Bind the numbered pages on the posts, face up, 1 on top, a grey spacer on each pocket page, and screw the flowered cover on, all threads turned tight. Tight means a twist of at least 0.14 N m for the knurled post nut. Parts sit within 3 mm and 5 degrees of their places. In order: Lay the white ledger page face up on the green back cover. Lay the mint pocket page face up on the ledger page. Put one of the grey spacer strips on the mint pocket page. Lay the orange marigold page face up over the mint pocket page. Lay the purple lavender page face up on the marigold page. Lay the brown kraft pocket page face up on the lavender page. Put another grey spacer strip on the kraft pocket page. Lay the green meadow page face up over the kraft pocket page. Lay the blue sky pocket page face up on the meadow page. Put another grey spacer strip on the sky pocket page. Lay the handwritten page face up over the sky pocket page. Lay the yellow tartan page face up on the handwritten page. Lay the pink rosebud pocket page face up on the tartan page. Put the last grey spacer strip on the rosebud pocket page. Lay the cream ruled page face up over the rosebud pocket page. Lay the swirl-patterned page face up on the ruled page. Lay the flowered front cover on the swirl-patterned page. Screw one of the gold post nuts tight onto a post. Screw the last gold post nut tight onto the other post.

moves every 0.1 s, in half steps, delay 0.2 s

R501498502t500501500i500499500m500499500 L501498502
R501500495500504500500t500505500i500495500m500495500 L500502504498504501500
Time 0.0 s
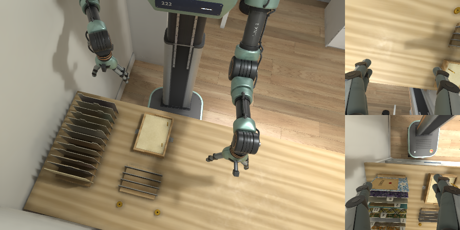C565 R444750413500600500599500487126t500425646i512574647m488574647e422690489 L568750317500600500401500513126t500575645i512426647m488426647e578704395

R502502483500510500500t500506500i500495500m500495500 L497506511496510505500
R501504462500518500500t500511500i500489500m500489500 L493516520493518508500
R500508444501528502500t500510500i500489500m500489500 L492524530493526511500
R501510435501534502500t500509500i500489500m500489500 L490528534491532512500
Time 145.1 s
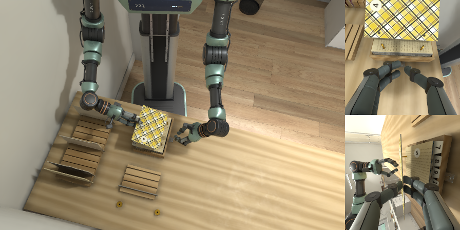C565 R476775368588542479459591508000t500494644i512507646m488506646e425728457 L523786358440579515524500597007t500512645i512489647m488488647e557723427

R499498503
R502500503
R510502501498498501500
R519506501
R521508500500498500500
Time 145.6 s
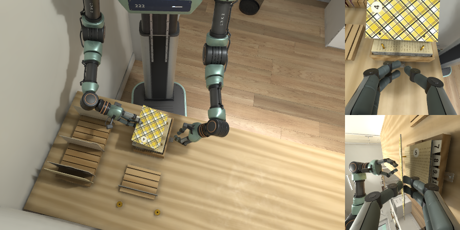C565 R476775368588542478459591510000t500494644i512506646m488506646e425728458 L523786358440579515524500597007t500512645i512489647m488488647e557723427

R518512499500498500500
R511512498
R504512500
R501512502500500504500
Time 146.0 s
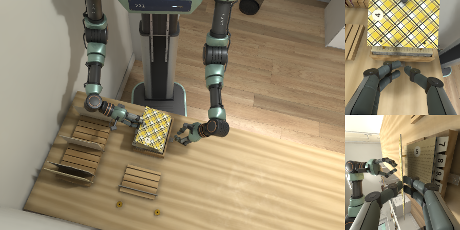C565 R480778368588543480458591509000t500494644i512506646m488506646e428729456 L523786358440579515524500597007t500512645i512489647m488488647e557723427

R499512503501500506500
R499510503502500508500
R498508501503500510500
hold
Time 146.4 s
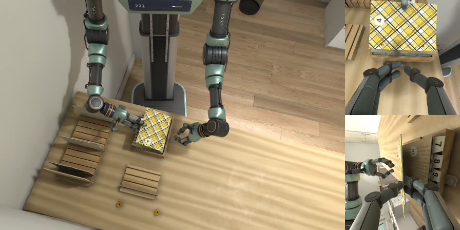C565 R480781368587545480456589510000t500494644i512506646m488506646e430729455 L523786358440579515524500597007t500512645i512489647m488488647e557723427

R501500502499500503500
hold
R499498503
R499500503
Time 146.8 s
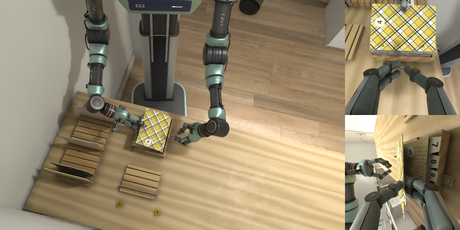C565 R480782368585549480453587510000t500494644i512507646m488506646e430729455 L523786358440579515524500597007t500512645i512489647m488488647e557723427

R498512504502500508500 L501492502
R497522502504500514500 L502484503
R497528502504502519500 L502480503
R497528502506502518500t500516492i500487494m500485493 L502482503
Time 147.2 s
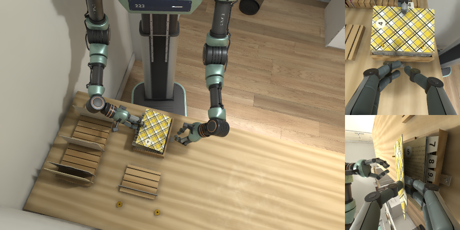C565 R480783368584550481451586511000t500494644i512507646m488506646e431729455 L523786358440579515524500597007t500512645i512489647m488488647e557723427

R498518504504500511500t500505498i500495498m500495498
Rt500499500i500500499m500500499 L501496502500498500500
Rt500498500i500501499m500501499
Rt500496500i500502499m500502499
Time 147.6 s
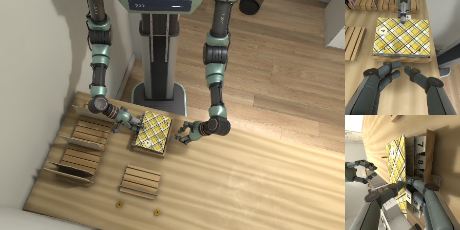C565 R479789368578560482442580514000t500494644i512508647m488508647e433729454 L523783358440579515524500597007t500512645i512489647m488488647e557723428

hold
hold
Ri500501500m500501500
Ri500502500
Rm500502500
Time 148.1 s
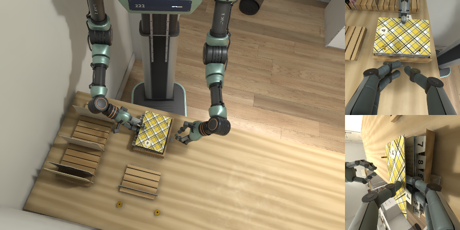C565 R479789368578560482442580514004t500489644i512510645m488510646e433729454 L523783358440579515523500597007t500512645i512489647m488488647e557723428

R498498501
R490498503502500508500
R482496506503500517500
R477494509504502523500
R476494510506502527500i500499500m500499500
R474488511508500526500
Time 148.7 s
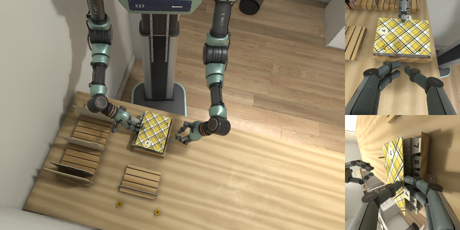C565 R477789368573566483435575515005t500489644i512512646m488511646e433729455 L523783358440579515523500597007t500512645i512489647m488488647e557723428

R472476507505500525500
R470448501501496518500
R469422490500490512500m500501500
R458422471495476512500t500499501i500501501
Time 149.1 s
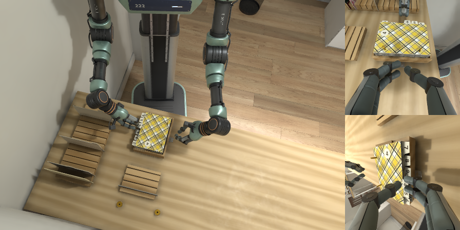C565 R471785370560579485423561518004t500489644i512511646m488511646e434729457 L523783358440579515523500597007t500512645i512489647m488488647e557723428

R444434451491462517500t500498501 L498498501
R435444440488454519500
R433446437488452519500
R432450438489452520500t500499500
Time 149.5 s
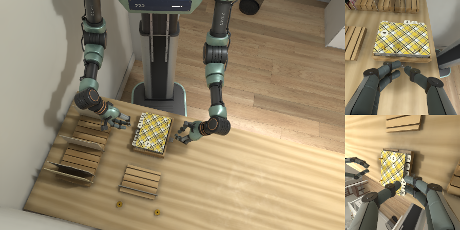C565 R460770363553584493415553499006t500488645i512512646m488512646e428728448 L523783358440579515523500597007t500512645i512489647m488488647e557723428

R434456441489452520500
R435464443487452521500
R434472441487452521500
R435482440487452521500
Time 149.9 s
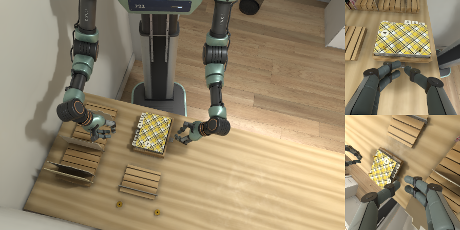C565 R446761349541591502415539464008t500487645i512512647m488512646e422723429 L523783358440579515523500597007t500512645i512489647m488488647e557723428

R436486442487454521500
R437488444487454521500
R443490450488458519500
R455492462490466515500
